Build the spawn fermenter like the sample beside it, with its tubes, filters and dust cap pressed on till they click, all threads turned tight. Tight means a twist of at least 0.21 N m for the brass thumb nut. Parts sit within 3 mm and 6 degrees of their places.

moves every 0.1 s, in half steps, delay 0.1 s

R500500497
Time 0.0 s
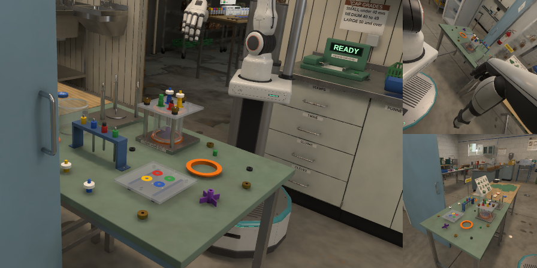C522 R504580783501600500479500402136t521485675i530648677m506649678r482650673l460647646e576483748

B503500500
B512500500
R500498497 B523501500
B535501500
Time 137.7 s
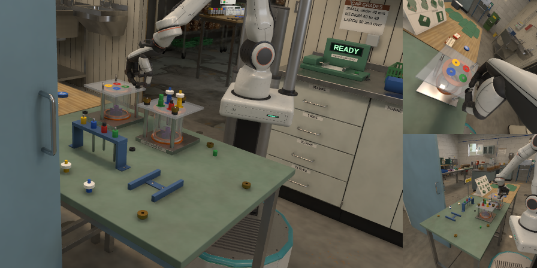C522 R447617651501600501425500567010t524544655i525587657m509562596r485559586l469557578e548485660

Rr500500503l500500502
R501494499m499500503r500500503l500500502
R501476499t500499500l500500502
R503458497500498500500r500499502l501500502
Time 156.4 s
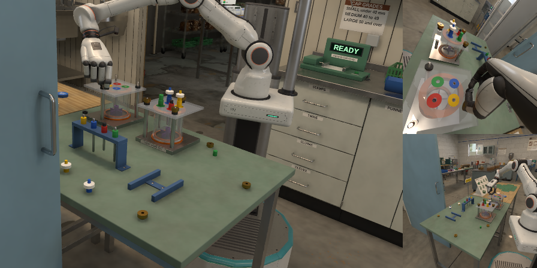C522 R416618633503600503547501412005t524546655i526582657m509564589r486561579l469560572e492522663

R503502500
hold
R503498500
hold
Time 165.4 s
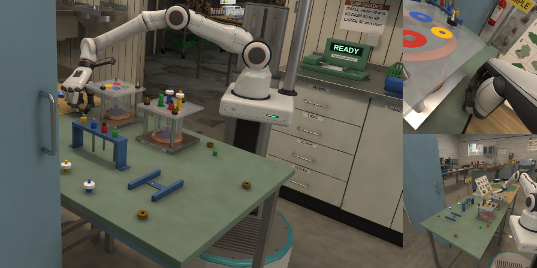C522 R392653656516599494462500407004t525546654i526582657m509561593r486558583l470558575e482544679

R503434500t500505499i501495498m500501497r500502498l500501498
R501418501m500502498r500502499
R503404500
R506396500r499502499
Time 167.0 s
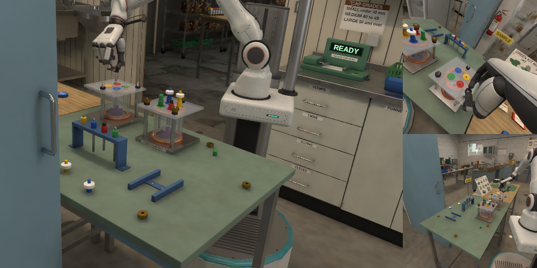C522 R421609668516598494462500408005t524547655i526581657m509564589r485561580l469559573e510504681

hold
hold
hold
hold
hold
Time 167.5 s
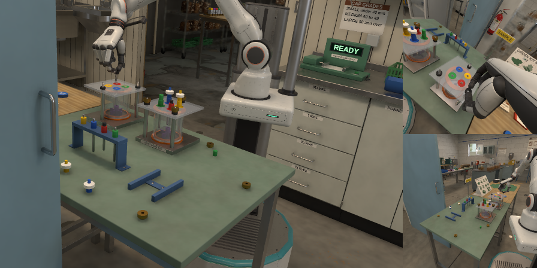C522 R421610668517598494462501407005t524547655i526581657m509564589r485561580l469559573e510504681

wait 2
R500498500501500501500
R497500500503498503500
R497502500
R500506500
R503506500500500503500
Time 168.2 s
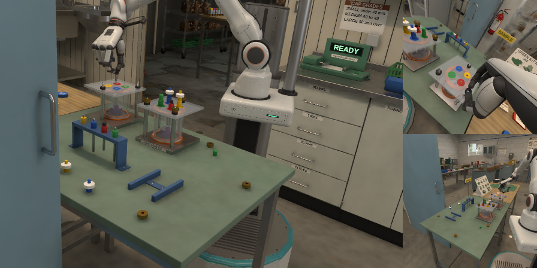C522 R420610668516599495463501407005t524547655i526581657m509564589r485561580l469559573e510505681

hold
R501500499
R500502500
R501502499
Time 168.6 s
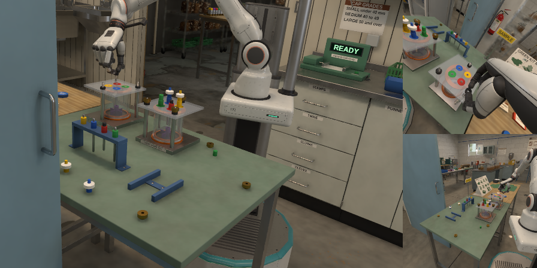C522 R421611668515599495463501407005t524547655i526581657m509564589r485561580l469559573e510504681

R501502499
R501504499t500505498
R501506499t500503498i501497498m500499502r500500501l501499501
R503508497m500499504r500499503l501499503
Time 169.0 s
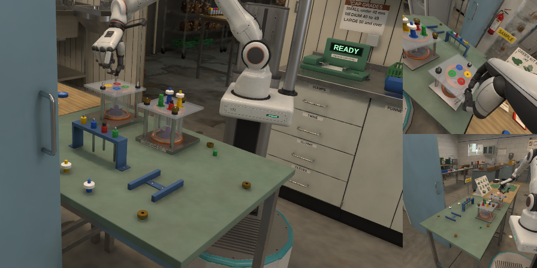C522 R420612668515599495463501407005t524546655i526581657m509564589r485561580l469559573e509505681

R503508497i500498499m500499505r500498504l501498504
R501510499m500499504r500499504
R501510499
R501510499
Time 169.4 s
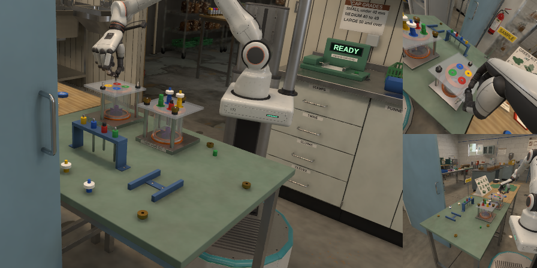C522 R420614668515599495463501407005t524546655i526581657m509562594r486559584l469557576e509505681

R501508499m500500502l501500501
R501508499
R501508499
R503508497
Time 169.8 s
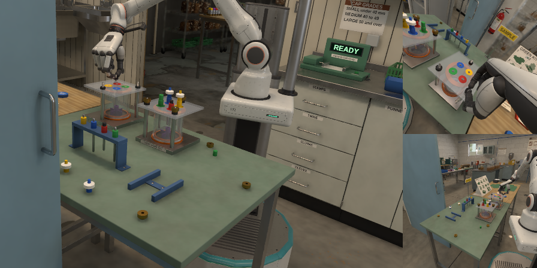C522 R420617668515599495463501407004t524546655i526581657m509562596r486559585l469557577e508506682

hold
R501502499
hold
R501502499
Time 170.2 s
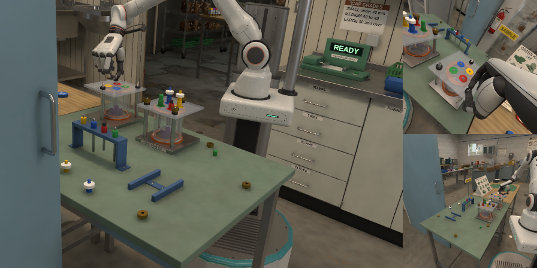C522 R420618668515599495463501407004t524546655i526581657m509562596r486559585l469557578e508506682

R501502499
R501498499
hold
hold
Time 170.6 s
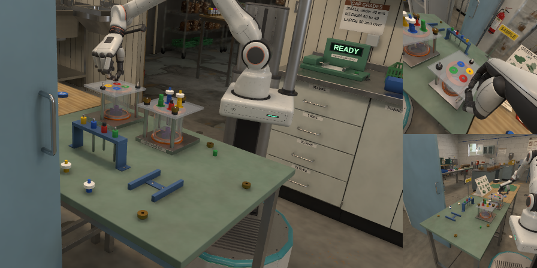C522 R420618668515599495463501407004t524546655i526581657m509562596r486559585l469557578e508506682

hold
Rt500504499i500497499m500501499l501500499
hold
Rr500500499l500500499
Rt500502499i500499499
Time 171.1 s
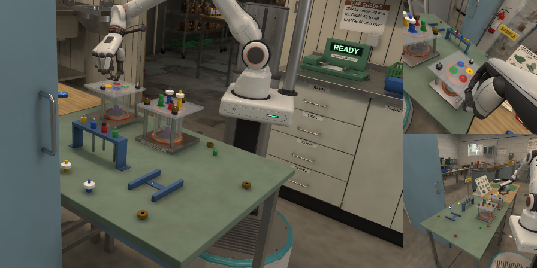C522 R420618668515599495463501407005t524546655i526581657m509563595r486559585l469557577e508506682

R501498499t500500499i500500499m500499501r500500501l500500501
R501496499t500499500i500501500r500500501
Rt500498500i500502500
Rt500497500i499503500
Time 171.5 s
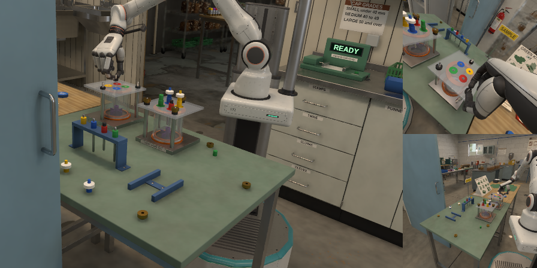C522 R420617668515599495463501407005t524545655i526582657m509562596r486559585l469557578e508506682

Rt500494500i499509500m500500503r500499503l501500502
Ri499509500m500500506r500500503
Rt501498500m500500507r500500503l500500502
Rm500500505r500500503l500500502
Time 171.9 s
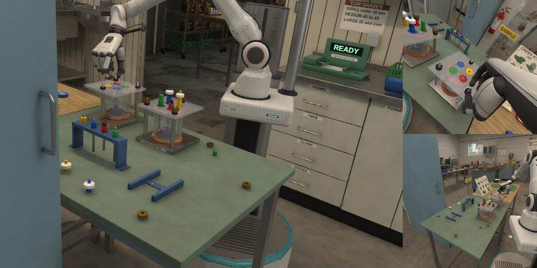C522 R420617668515599495463501407015t524540654i525592657m509562602r486559588l469557580e508506682

Rm499500503r500500503l500500502
R503488500r500500503l501500502
R504474499m500500501r500499502l501500502
R501462499r500499502
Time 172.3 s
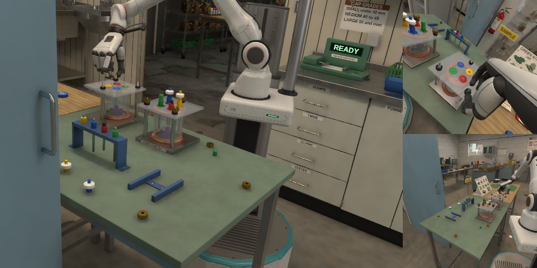C522 R421615668515599495463501407015t524541654i525592657m509561605r486558592l469557582e509505681

R501458499l500499501
R501466499r500499501l500499501
R501482499
Rl501499501
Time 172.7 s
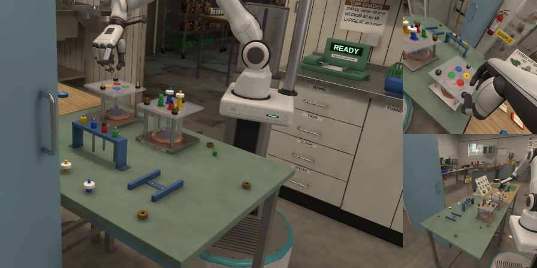C522 R420608668514599495463501407015t524541654i525592657m509561605r486557594l469556584e511503681

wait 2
Rt500499502i499502503
Rt500489513i497515515
Rt499469522i496536521
Rt500458519i498547514
